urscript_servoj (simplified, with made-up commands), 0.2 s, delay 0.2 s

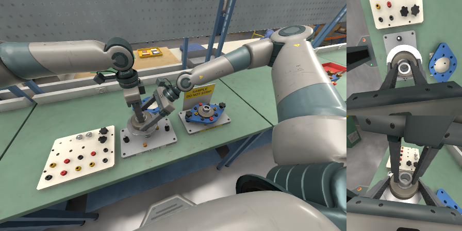R joints 106 42 -118 123 -65 20 -30, 504 -1 120, 2 79 -62, 100 -2 1, 97. L joints 103 18 -92 110 102 -88 2, 504 -1 145, 0 -1 -100, 100 0 0, 42. Torso joints 675. Base. Camera 131 -28 529, 63 -22 -74, -33 -95 0
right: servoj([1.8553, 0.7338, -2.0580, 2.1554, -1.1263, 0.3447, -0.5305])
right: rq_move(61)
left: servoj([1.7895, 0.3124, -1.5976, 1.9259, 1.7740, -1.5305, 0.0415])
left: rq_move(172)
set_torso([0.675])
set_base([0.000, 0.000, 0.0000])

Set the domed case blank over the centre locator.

right: servoj([1.8411, 0.7639, -2.0744, 2.1845, -1.1316, 0.3368, -0.5608])
right: rq_move(81)
left: servoj([1.7764, 0.2887, -1.6066, 1.9491, 1.7571, -1.5149, 0.0789])
left: rq_move(193)
set_torso([0.673])
set_base([0.000, 0.000, 0.0002])
